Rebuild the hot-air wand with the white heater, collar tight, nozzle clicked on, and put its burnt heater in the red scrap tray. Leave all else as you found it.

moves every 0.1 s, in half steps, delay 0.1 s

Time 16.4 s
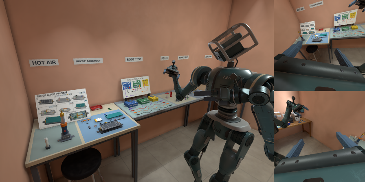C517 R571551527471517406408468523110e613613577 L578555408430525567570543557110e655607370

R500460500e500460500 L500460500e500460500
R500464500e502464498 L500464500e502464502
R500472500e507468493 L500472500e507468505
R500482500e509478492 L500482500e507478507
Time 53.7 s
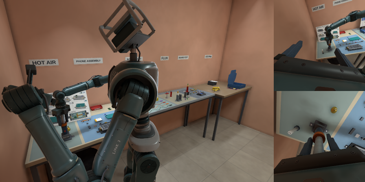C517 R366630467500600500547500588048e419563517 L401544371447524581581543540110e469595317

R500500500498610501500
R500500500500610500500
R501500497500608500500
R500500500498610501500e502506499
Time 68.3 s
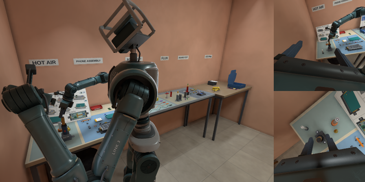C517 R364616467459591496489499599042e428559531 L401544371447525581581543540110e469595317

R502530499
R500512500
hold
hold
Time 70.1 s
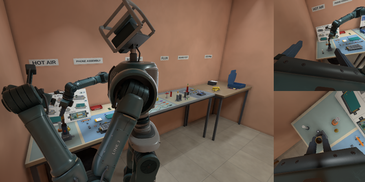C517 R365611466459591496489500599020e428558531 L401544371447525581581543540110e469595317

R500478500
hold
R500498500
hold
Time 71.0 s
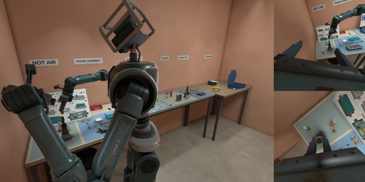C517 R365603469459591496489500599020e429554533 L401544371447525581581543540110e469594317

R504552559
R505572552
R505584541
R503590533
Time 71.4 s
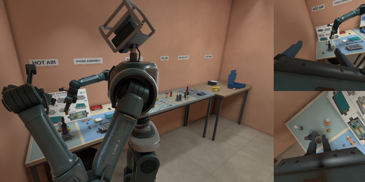C517 R366613481459591496489500599020e437555540 L401544371447525581581543540110e469594317

R504592524
R503594518
R500592511
R501590506
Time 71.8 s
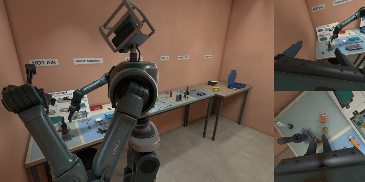C517 R367633487459591496489500599020e439561540 L401544371447525581581543540110e469594317

R502576504
R503558501498500501500
R503542501
R500530500
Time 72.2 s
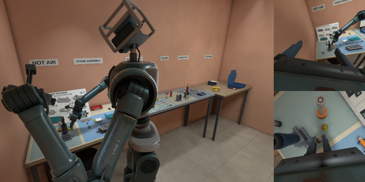C517 R367650488459591496489500599020e439568536 L401544371447525581581543540110e469594317

R500516500
hold
hold
R500502500499498498507
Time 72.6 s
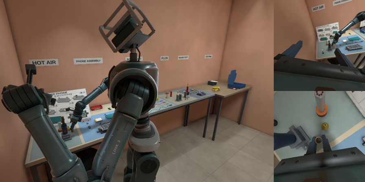C517 R367654489459591496490500599020e439570535 L401544371447525581581543540110e469594317

hold
R500500500500500500500
hold
R500488500
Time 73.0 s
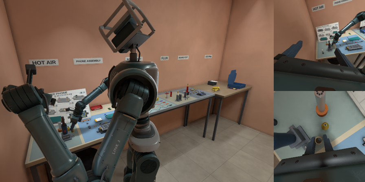C517 R367654489459591495489500599027e439570535 L401544371447525581581543540110e469594317

R498472501
R497456499500500504511
R497444499499500513500
R497436497497500523500
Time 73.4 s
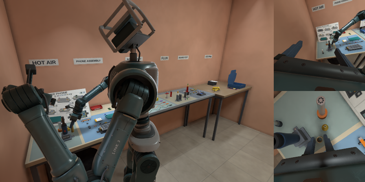C517 R367647488457590495489500599034e439568537 L401544371447525581581543540110e469594317

R493430494496500530500
R494428492495500533500e525478524
R493428488495500535500
R494426485495500535500
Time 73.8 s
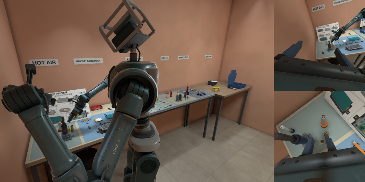C517 R366632487437578493489500599038e445563543 L401544371447525581581543540110e469594317

R494428481495500533500
R494430476495502535500
R496432471495502535500
R496436465495500533500
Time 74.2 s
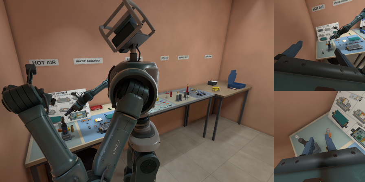C517 R365616483419559492489500599038e449562545 L401544371447525581581543540110e469594317

R497442458495500533500
R498460455496500532500
R498480455497500528500
R500500459496500526500
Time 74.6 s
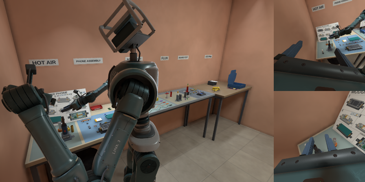C517 R364606472407535490489500599038e448568542 L401544371447525581581543540110e469594317

R500518465496500526500
R500536474498500525500
R499550483497500523500e499546472
R501552491498500516489
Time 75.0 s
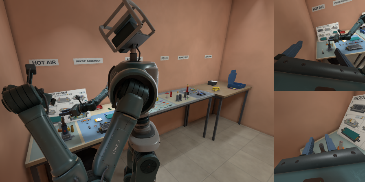C517 R364611467402520490490500599038e447577537 L401544371447525581581543540110e469594317

R500546496499498509500
R500530500
hold
R500502500
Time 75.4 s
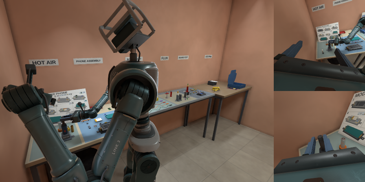C517 R364620466402513489489500599027e447583534 L401544371447525581581543540110e469594317

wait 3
R500500500
hold
hold
R500500504
R499500509500500500481
R499500507
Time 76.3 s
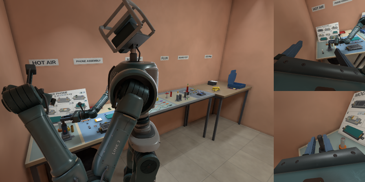C517 R364620467402514489489500599027e448583534 L401544371447525581581543540110e469595317

hold
hold
hold
R500490500
R500478500
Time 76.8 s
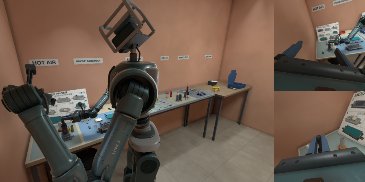C517 R363620467402514489489500599014e448582534 L401544371447525581581543540110e469595317

R501464502
R501450502
R500440500 L504498500
R501434502
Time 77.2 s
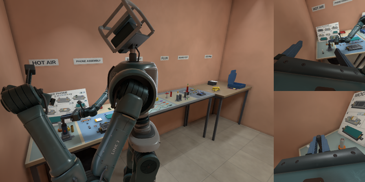C517 R363615467402515489489500599014e448579536 L401544371447525581581543540110e469594317

R503466501
R500498500
hold
hold
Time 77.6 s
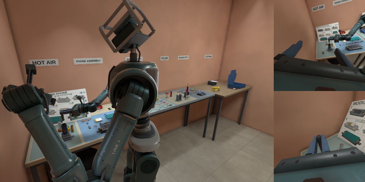C517 R363608468402514489489500599014e448577537 L401544371447525581581543540110e469594317

R511496515493504494500
R524492535484510489500
R539488560477516486500
R547488578471518482500
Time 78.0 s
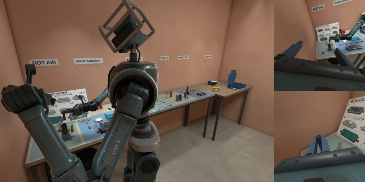C517 R366608471402517491492506600014e450575540 L401544371447525581581543540110e469594317

R547494593467522479500
R543504599465524480500
R535512602466526482500
R529516603466528482500
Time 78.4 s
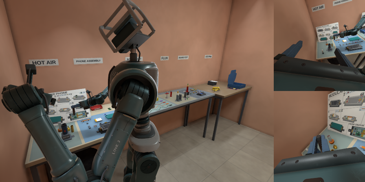C517 R376607490404529501510530595014e461562550 L401544371447524581581543540110e469595317

R525520605467528484500
R523524605469530483500
R521528604470532485500
R519530605470534487500
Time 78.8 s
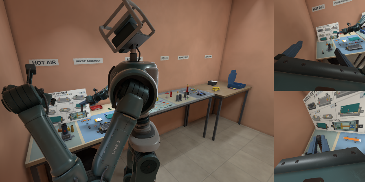C517 R383610513410542512534549580014e470546555 L401544371447524581581543540110e469595317

R517532606470534487500
R516532604470534487500
R515534605472536490500
R513536606475538491500
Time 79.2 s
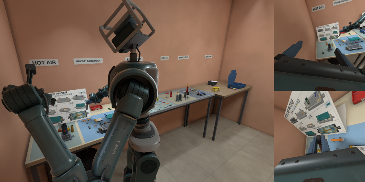C517 R386616536419554523556561555014e474536556 L401544371447524581581543540110e469595317

R512536604475538491500
R512536604475538491500
R510538605477540492500
R509538603480540493500
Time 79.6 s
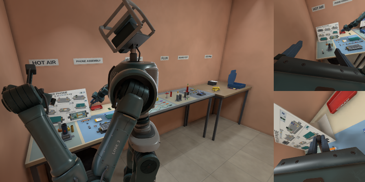C517 R389624559430564533571566524014e475534556 L401544371447525581581543540110e469594317

R508538601481540495500
R507538602481542497500
R507538603484544498500
R507538597484542498500
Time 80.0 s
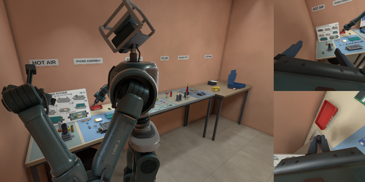C517 R391632582444571542575565490014e473539556 L401544371447525581581543540110e469594317

R505546576486532497500
R503552553490522498500
R502550525497512499500
R501540506500504500500
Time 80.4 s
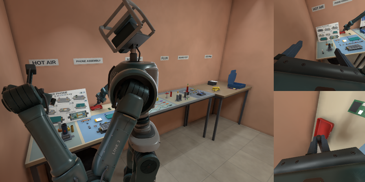C517 R392642599455577546570562465014e469550555 L401544371447525581581543540110e469594317

R500522500
hold
hold
R493500509500502500500e486502497
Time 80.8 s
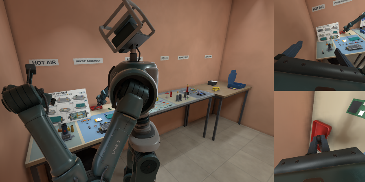C517 R392648600456577547569562464014e467555554 L401544371447525581581543540110e469594317

R485500520500506500500e480510493
R481498521500506500500e482514493
R486500517501506497500e488516492
R492498512
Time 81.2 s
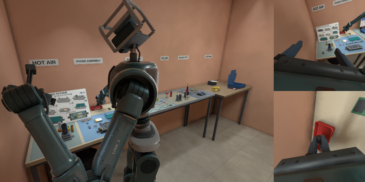C517 R390648603458577548568562461014e464556553 L401544371447525581581543540110e469594317

hold
R498498501501500502500
hold
hold
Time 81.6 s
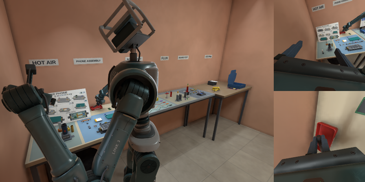C517 R389648605459577549568562460014e463558552 L401544371447525581581543540110e469594317

R498512505
R491524510500502500500
R486532513
R484532518500502500500
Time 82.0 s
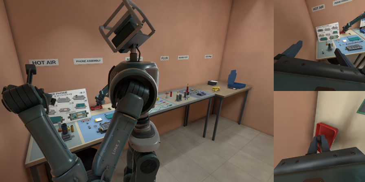C517 R388650606459577550568562460014e461561551 L401544371447525581581543540110e469594317

R487526516
R491516510
R494514507
hold
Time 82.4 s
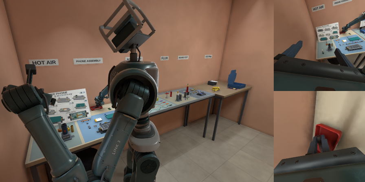C517 R386655609459577549567562459015e456568547 L402544370447524581581543540110e469594317

hold
hold
R500500500500500500500 L498498501
hold
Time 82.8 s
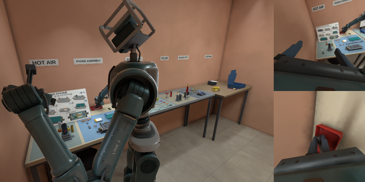C517 R386655609459577550567562459014e455569546 L401544371447524581581543540110e469594317

hold
hold
R500500500500500500510
R501502502500500500508
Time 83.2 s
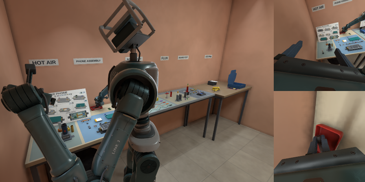C517 R386655609459577550567562459014e456568546 L401543371447525581581543540110e469594317

hold
L501500502
R507500495
R513488486
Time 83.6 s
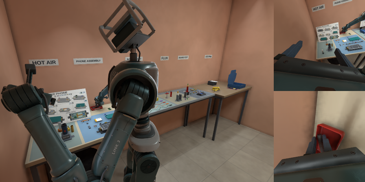C517 R385655609459576550566563459022e455568546 L401543371447524581581543540110e469594317

R517470480499500498520
R518448481
R516432476501498497500
R507420466502492495500
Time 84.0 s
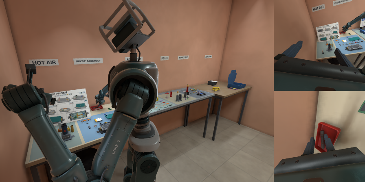C517 R389647605460577550567562459037e462560551 L401543371447525581581543540110e469594317

R497414451503484492500
R488418436505476487500
R480428424506470484500
R476438414506468484500
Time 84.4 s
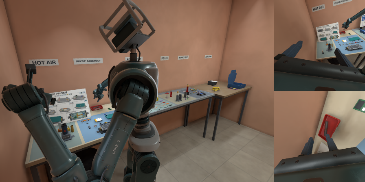C517 R387629593459578547577557472042e469545555 L401543371447524581581543540110e469594317

R475448411506466484500
R475456406506466484500
R473464403507468486500
R472470399507468486500
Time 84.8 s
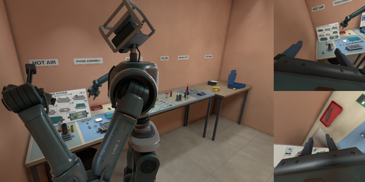C517 R382618573458581540588548495042e472540556 L401543371447525581581543540110e469594317

R472476399507468486500
R472482394508466488500
R472486394508466488500
R471490397506466489500
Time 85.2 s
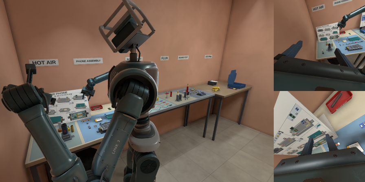C517 R376613550457584534590538520042e468544555 L401543371447525581581543540110e469594317

R470496395507466491500
R472500394509466490500e447540477
R472500394509468490500
R472502394507466491500
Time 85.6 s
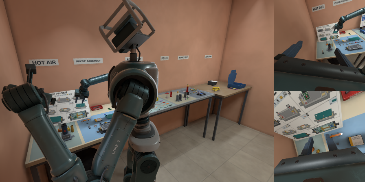C517 R370613527457586528585528545042e458553551 L401543371447525581581543540110e469594317

R473508396508466492500
R475510395508466492500
R475512395508466492500
R473514396508466494500
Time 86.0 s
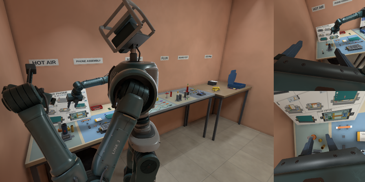C517 R364615504456587522572520567042e445562543 L401543371447525581581543540110e469594317

R472514394508464494500
R474516394508464492500
R475518395507466495500
R474520398507466497500
